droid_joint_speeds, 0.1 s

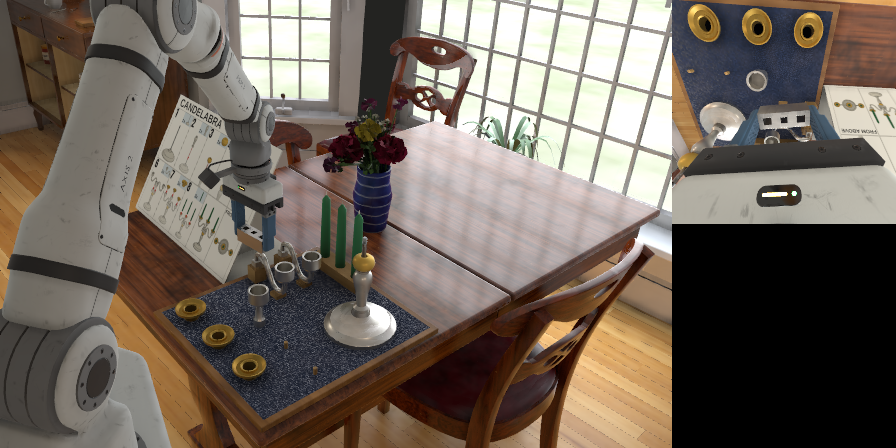R joints -51 36 100 0 44 27, 409 428 170, 0 1 -100, -40 92 1, 67. Torso joints 519. Base. Camera 109 -573 787, 37 79 -49, 91 -41 3

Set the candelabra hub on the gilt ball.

[0.43, -0.17, -0.14, 0.01, 0.31, -0.27, 0.48, 0.000, 0.000, 0.000, 0.00]
